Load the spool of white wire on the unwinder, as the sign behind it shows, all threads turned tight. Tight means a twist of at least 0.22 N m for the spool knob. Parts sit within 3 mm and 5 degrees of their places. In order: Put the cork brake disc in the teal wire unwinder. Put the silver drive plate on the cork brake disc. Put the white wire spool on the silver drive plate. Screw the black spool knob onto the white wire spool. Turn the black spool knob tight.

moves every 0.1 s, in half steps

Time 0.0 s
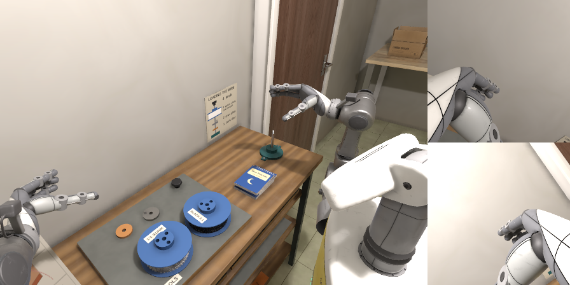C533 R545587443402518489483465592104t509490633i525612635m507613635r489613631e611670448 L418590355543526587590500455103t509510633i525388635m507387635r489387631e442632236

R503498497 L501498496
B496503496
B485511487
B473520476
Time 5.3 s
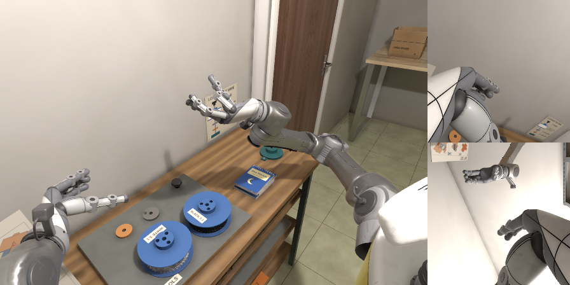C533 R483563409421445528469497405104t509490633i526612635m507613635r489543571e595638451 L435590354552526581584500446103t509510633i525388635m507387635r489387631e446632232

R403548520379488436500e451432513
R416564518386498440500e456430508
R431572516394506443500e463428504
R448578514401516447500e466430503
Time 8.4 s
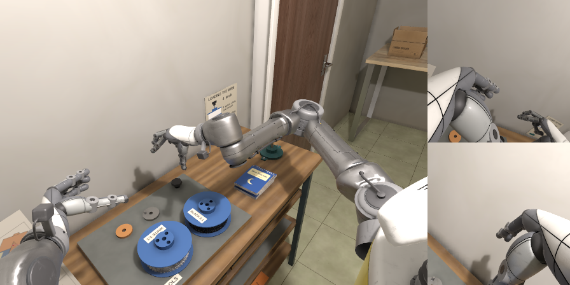C533 R454622419459590519420455539094t510497635i525605637m506609635r489543570e568607450 L435590354552526581584500446103t509510633i525388635m507387635r489387631e446631232

R426552454501486498500t500503499i500498498m500495500r500500501e426536483
R422552453498486491500t501506500i500497498m500494500
R425548456493486481500m500495500
R431546459491486473500i500500499m500495500
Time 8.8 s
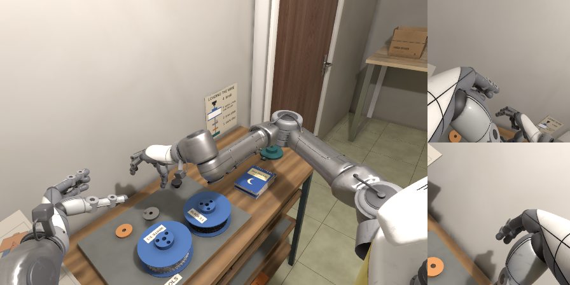C533 R438634409465593513413463532085t510501634i525600636m506603635r489543571e551613445 L435590354552526581584500446103t509510633i525388635m507387635r489387631e446631232

R433542464490488468500t500502499i500497500m500495500
R435540465490490468500t500503500
R439542466490490468500t500507500i500496500m500496500r500500499
R443542467492490471500t501516500i500491500m500492499r500500497
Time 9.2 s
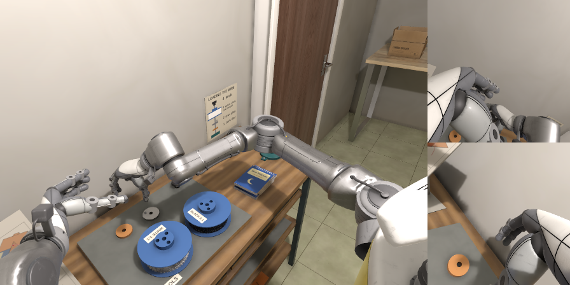C533 R426643402485599505405484527079t511504634i525598636m506598635r489543571e533612435 L435590354552526581584500446103t509510633i525388635m507387635r489387631e446631232

R450542471494492477500t500499500i501500500m501500500r500500501
R457540475496494486500t499495500i500503500r500500501
R474532482
R488524490500500500500e484508485
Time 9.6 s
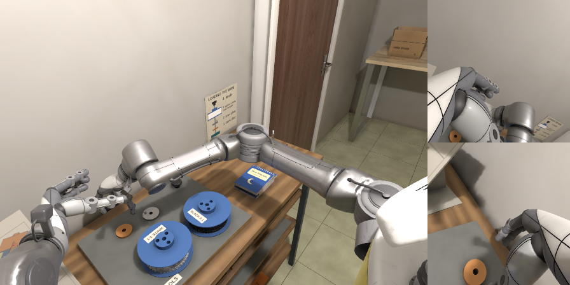C533 R415653396500600500402500522076t511505634i525597636m507597635r489543571e522613426 L434590353552526581584500446103t509510633i525388635m507387635r489387631e446631232

R497512497e490506491
Re493504494 Le499502504
hold
hold
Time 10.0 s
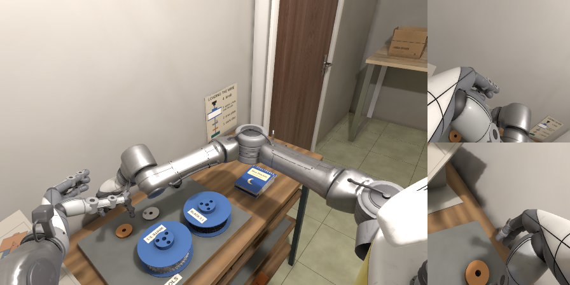C533 R415655395500600500402500522077t511504634i525598636m507597635r489543571e522614425 L435590354552526581584500446103t509510633i525388635m507387635r489387631e446631232

hold
hold
R504498501
R506498502
hold
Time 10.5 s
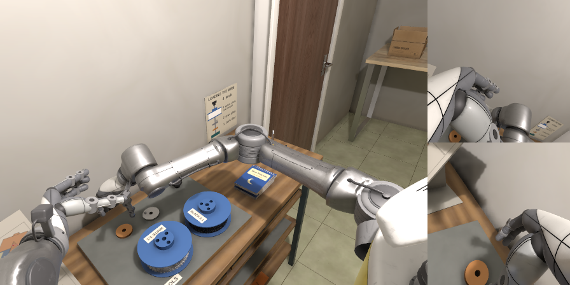C533 R415655396500600500402500522077t511504634i525598636m507597635r489543571e522614426 L434590354552526581584500446103t509510633i525388635m507387635r489387631e446631232

hold
R502498501
hold
R502504499t500502500i500497500m499498500
R502514499t500502500i500498500
